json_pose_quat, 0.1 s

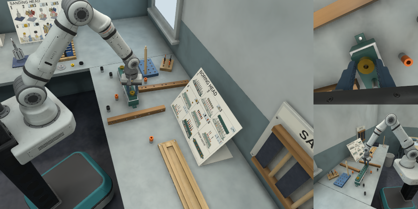R 522 -126 91, 0 0 -100, -72 70 0, 36. Base. Camera -95 -858 1019, 51 45 -73, 69 -72 4
{"arm": {"position": [0.522, -0.126, 0.091], "rotation": [0.000, 0.390, -0.921, -0.001], "gripper": 0.036}, "base": [0.000, 0.000, 0.000]}

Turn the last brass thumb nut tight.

{"arm": {"rotation": [0.000, 0.608, -0.794, -0.001]}}
